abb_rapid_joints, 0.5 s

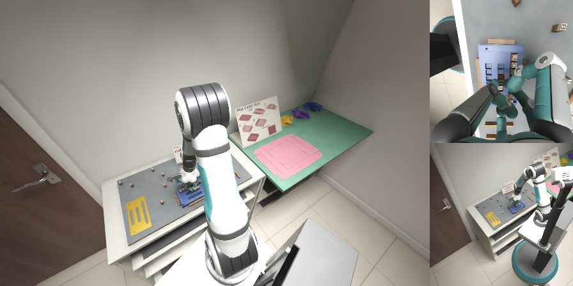R joints 23 23 129 15 30 32, 434 -124 92, 3 13 -99, 38 -92 -11, 28, tips 0 28 100, 25 -8 109, 8 8 146, -16 22 108, -11 -5 146. Torso joints 721. Base. Camera -1 126 854, 51 -53 -67, -72 -69 0
MoveAbsJ [23.2,22.7,129.0,15.0,30.5,31.5], vmax, fine, tool0;
g_MoveTo 28.4;
Set_thumb [0.0,28.0,99.6];
Set_index [25.2,-8.4,108.8];
Set_middle [7.9,8.3,145.9];
Set_ring [-15.6,22.2,108.4];
Set_little [-10.5,-4.8,145.9];
Set_torso [721.3];
Set_base [0.0,0.0,0.0];

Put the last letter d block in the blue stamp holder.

MoveAbsJ [23.4,23.1,129.1,15.4,30.4,32.1], vmax, fine, tool0;
g_MoveTo 13.7;
Set_thumb [0.0,27.9,99.6];
Set_index [25.5,-7.8,109.4];
Set_middle [0.8,1.9,141.0];
Set_ring [-16.0,21.9,108.8];
Set_little [-2.1,-0.2,141.0];
Set_base [0.0,0.1,0.0];
